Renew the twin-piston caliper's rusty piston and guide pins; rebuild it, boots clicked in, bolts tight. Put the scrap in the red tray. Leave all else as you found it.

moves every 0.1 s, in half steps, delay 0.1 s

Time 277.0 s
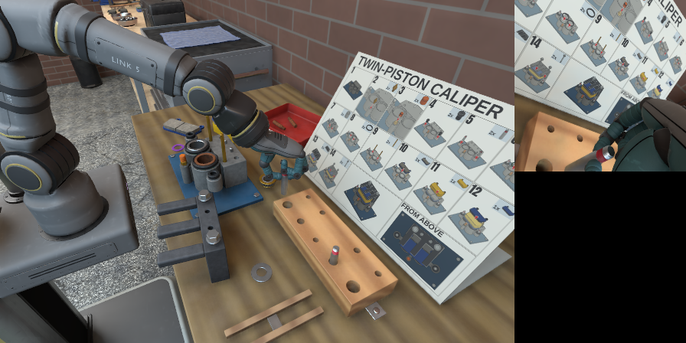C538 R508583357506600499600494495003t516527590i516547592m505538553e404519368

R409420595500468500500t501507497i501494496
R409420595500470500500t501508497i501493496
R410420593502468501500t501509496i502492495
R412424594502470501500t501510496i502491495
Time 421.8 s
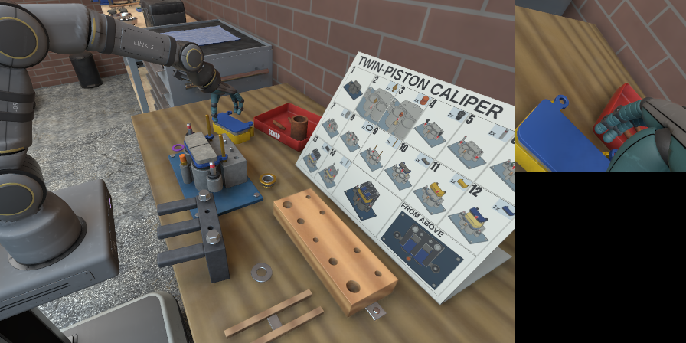C538 R476597443499600500574501567066t513500604i520579605m506579606e407524371

R505560512
R503556504
R502540501
hold
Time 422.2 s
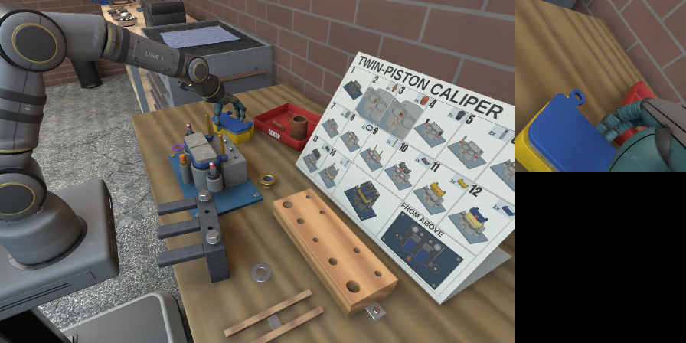C538 R476606445500600499573501569066t513500604i520579605m506579606e410527374

hold
hold
hold
R501500498
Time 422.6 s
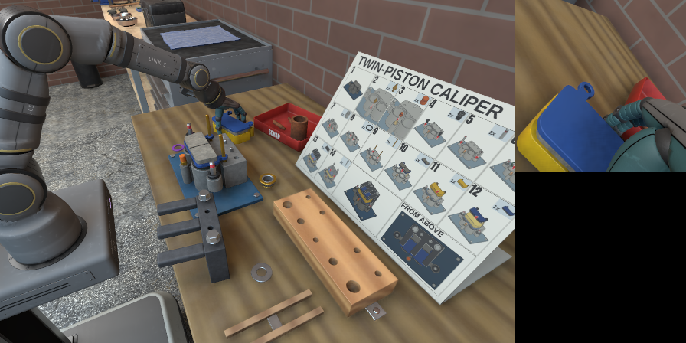C538 R476608445500600500573500569065t513501604i520578605m506578606e410527374

Rt500503500i500498500m500498500
Rt500506500i500496500m500495500
Ri500496500
Rt500505500i500496500m500495500
Rt500505500i500496500m500495500
Rt499505500i500495500m500495500
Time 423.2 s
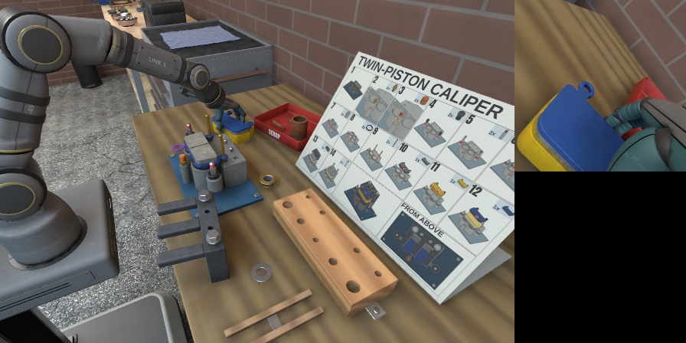C538 R476608445500600500573501568054t513507604i519573605m506572606e410527374

Rt499505500i501496500m500495500
Rt499500500i501495500m500499500
Rt500501500i501500500
Rt501510500i499497500m500495499
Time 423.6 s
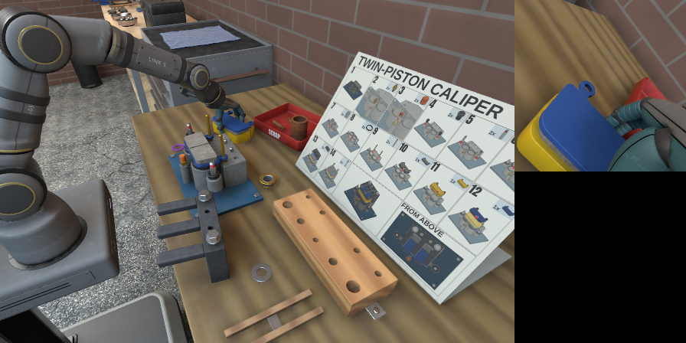C538 R476608445500600500573500568050t512507604i520570605m506570606e410527374

Rt502519498i499493500m499491498
Rt502524496i499490499m499489497
R501498498i499489499
R501490498i499488499m500487498
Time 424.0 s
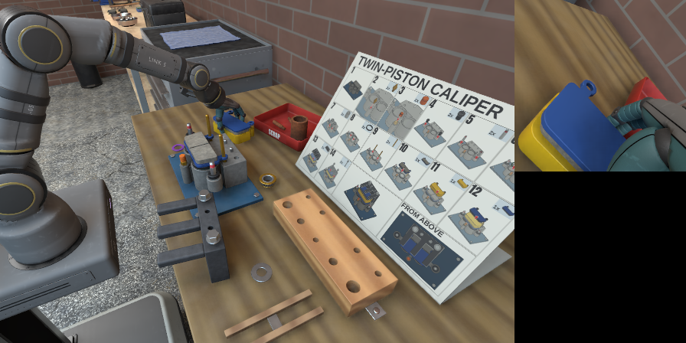C538 R476608445500600500573501569046t513511605i520570605m505570605e410527374

R501480498t501522496
R500462500
R500446500m500488497
R500438500
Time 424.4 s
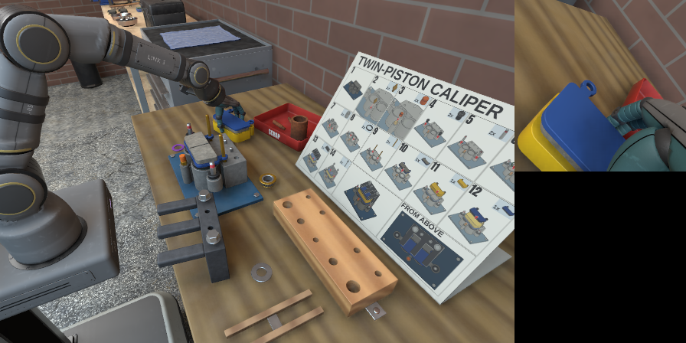C538 R476605445500600500573501568046t513510605i520569606m506569606e409526373

R501438498
R501452498
hold
hold
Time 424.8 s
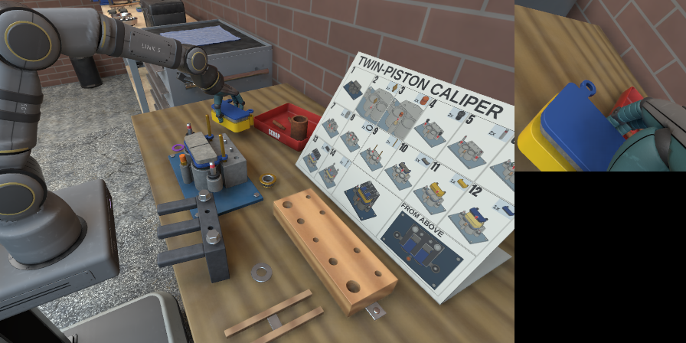C538 R476597445500600500573501569046t513510605i520569606m506569606e408525372

hold
hold
R498484490
R498468478500504500500
R494440461500506500500
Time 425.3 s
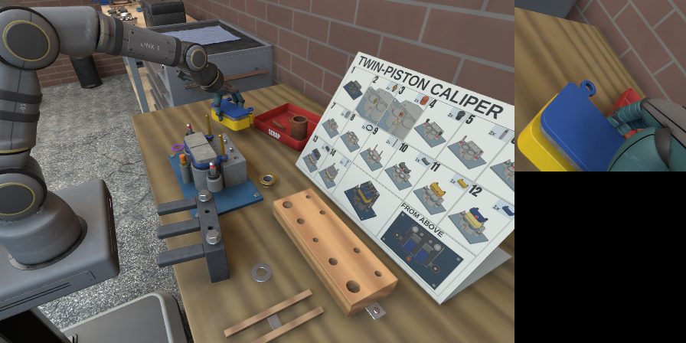C538 R476596445500600499573501568046t513510605i520569606m506569606e407524371

R490416443500510500500
R485396429500512500500
R484384419500512500500
R482378414500514500500
